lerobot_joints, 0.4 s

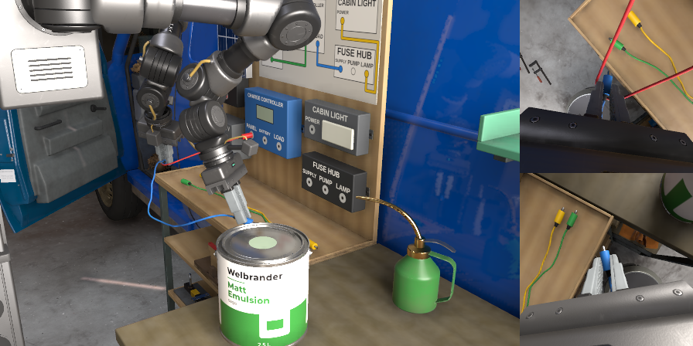R joints 88 10 -139 130 -76 -36 84, 366 -259 939, 24 -29 -92, -76 -65 1, 13. L joints 91 -6 -134 122 -74 -21 73, 372 161 950, 21 32 -93, 59 -80 -14, 12. Torso joints 890. Base. Camera -138 -1157 1387, 49 81 -33, 85 -52 -1
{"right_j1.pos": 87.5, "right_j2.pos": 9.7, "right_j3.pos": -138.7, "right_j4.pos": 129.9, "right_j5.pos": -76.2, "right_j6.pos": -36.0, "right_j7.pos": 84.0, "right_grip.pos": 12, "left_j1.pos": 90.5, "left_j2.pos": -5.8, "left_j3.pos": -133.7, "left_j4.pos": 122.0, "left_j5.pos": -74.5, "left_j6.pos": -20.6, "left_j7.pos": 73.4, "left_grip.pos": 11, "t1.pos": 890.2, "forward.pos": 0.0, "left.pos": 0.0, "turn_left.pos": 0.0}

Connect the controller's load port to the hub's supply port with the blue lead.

{"right_j1.pos": 88.7, "right_j2.pos": 18.4, "right_j3.pos": -132.8, "right_j4.pos": 137.5, "right_j5.pos": -71.0, "right_j6.pos": -50.2, "right_j7.pos": 63.2, "right_grip.pos": 0, "left_j1.pos": 96.8, "left_j2.pos": -9.2, "left_j3.pos": -123.3, "left_j4.pos": 124.7, "left_j5.pos": -71.9, "left_j6.pos": -20.9, "left_j7.pos": 66.7, "left_grip.pos": 0, "t1.pos": 889.9, "forward.pos": 0.0, "left.pos": 0.0, "turn_left.pos": 0.1}
